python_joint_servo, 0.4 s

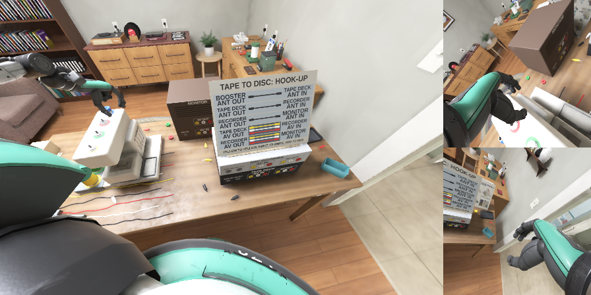R joints 93 113 -47 128 103 -81 20, 315 -399 544, 14 0 -99, 99 0 14, 44, tips 16 17 125, 24 76 125, 6 76 125, -10 40 66, -21 39 59. L joints 67 104 -73 92 106 -46 -15, 404 588 301, 0 -1 -100, -100 -1 0, 47, tips 15 -16 124, 24 -78 125, 6 -78 125, -10 -40 66, -21 -39 59. Torso joints 332. Base. Head 20 48. Camera 94 26 644, 59 23 -77, 34 -94 -2
right.servo_j([1.625, 1.976, -0.825, 2.239, 1.797, -1.406, 0.348])
right.gripper.move(0.044)
right.move_thumb(0.016, 0.017, 0.125)
right.move_index(0.024, 0.076, 0.125)
right.move_middle(0.006, 0.076, 0.125)
right.move_ring(-0.010, 0.040, 0.066)
right.move_little(-0.021, 0.039, 0.059)
left.servo_j([1.165, 1.820, -1.275, 1.612, 1.843, -0.797, -0.261])
left.gripper.move(0.047)
left.move_thumb(0.015, -0.016, 0.124)
left.move_index(0.024, -0.078, 0.125)
left.move_middle(0.006, -0.078, 0.125)
left.move_ring(-0.010, -0.040, 0.066)
left.move_little(-0.021, -0.039, 0.059)
torso.move(0.332)
base.move(0.000, 0.000, 0.000)
head.move(0.349, 0.838)

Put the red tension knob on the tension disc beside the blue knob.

right.servo_j([1.623, 1.974, -0.826, 2.237, 1.796, -1.406, 0.348])
right.move_ring(-0.010, 0.041, 0.065)
left.servo_j([1.150, 1.745, -1.227, 1.591, 1.745, -0.815, -0.142])
left.move_ring(-0.010, -0.040, 0.065)
